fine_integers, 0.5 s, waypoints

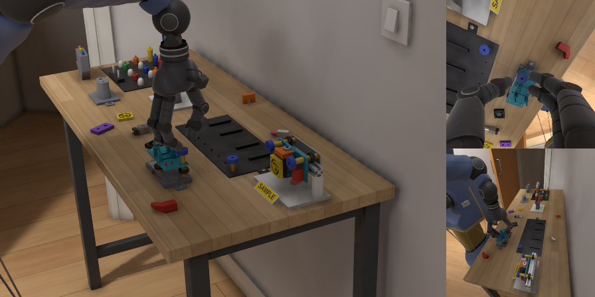R 639 -211 106, 1 0 -100, -84 -54 -1, 31, tips 0 -28 176, 15 25 178, -15 26 178. Base. Camera 450 -1667 759, 17 89 -42, 98 -21 -5
63897,-21125,10595,-27548,15006,-69,3104,0,-2779,17639,1517,2542,17771,-1517,2607,17832,0,0,0

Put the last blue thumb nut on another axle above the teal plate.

66288,-20939,11725,-27513,15081,-42,2454,0,-2429,17589,1517,2405,17773,-1517,2357,17782,-7,17,1
